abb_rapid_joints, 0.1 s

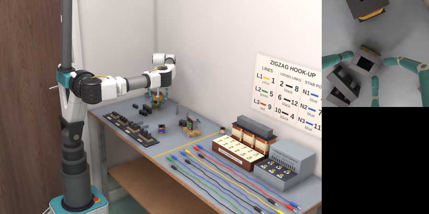R joints 95 8 -92 61 -90 87 -58, 629 82 840, 1 0 -100, 37 -93 0, 58, tips 0 -56 200, 22 12 200, -22 12 200. Torso joints 269. Base. Camera -622 -1761 1837, 51 75 -42, 82 -57 0
MoveAbsJ [95.4,7.6,-92.5,61.0,-90.1,87.2,-58.1], vmax, fine, tool0;
g_MoveTo 57.7;
Set_thumb [0.0,-56.3,199.6];
Set_index [21.6,12.1,200.0];
Set_middle [-21.6,12.0,199.9];
Set_torso [269.1];
Set_base [0.0,0.0,0.0];

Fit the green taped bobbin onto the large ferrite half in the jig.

g_MoveTo 46.2;
Set_thumb [0.0,-45.3,199.6];
Set_index [15.6,9.1,200.0];
Set_middle [-15.6,9.0,199.9];
